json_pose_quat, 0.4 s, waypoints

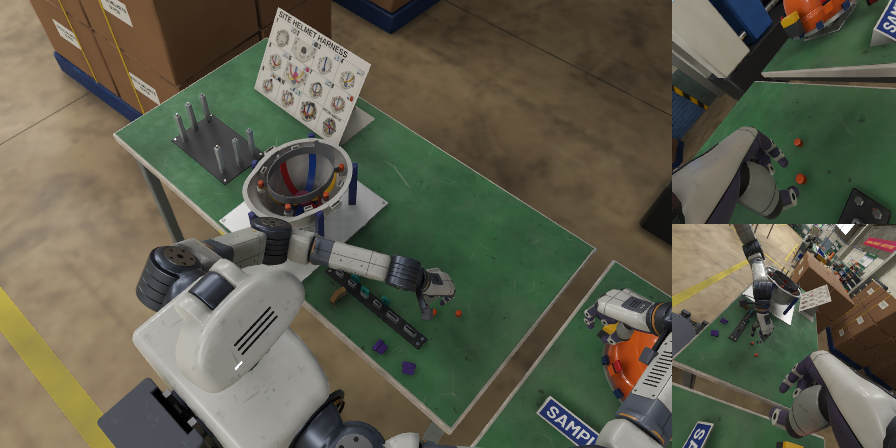R 599 -400 1093, 0 0 -100, 17 99 0, 11, tips 15 28 125, 16 65 125, 6 44 74, -10 41 66, -22 39 59. L 562 -75 813, 0 0 -100, -88 47 0, 16, tips 15 -25 124, 15 -68 125, 6 -44 74, -9 -40 66, -21 -39 59. Base. Camera -75 -325 2113, 41 39 -83, 68 -73 0
{"right": {"position": [0.599, -0.400, 1.093], "rotation": [0.002, -0.085, -0.996, 0.000], "gripper": 0.011, "thumb": [0.015, 0.028, 0.125], "index": [0.016, 0.065, 0.125], "middle": [0.006, 0.044, 0.074], "ring": [-0.010, 0.041, 0.066], "little": [-0.022, 0.039, 0.059]}, "left": {"position": [0.562, -0.075, 0.813], "rotation": [0.001, 0.513, -0.858, -0.002], "gripper": 0.016, "thumb": [0.015, -0.025, 0.124], "index": [0.015, -0.068, 0.125], "middle": [0.006, -0.044, 0.074], "ring": [-0.009, -0.040, 0.066], "little": [-0.021, -0.039, 0.059]}, "base": [0.000, 0.000, 0.000]}

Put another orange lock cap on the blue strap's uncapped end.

{"right": {"position": [0.599, -0.400, 1.094], "gripper": 0.012, "index": [0.015, 0.066, 0.125]}, "left": {"position": [0.563, -0.076, 0.796], "rotation": [0.000, 0.498, -0.867, 0.002], "index": [0.015, -0.069, 0.125], "ring": [-0.010, -0.040, 0.065]}}
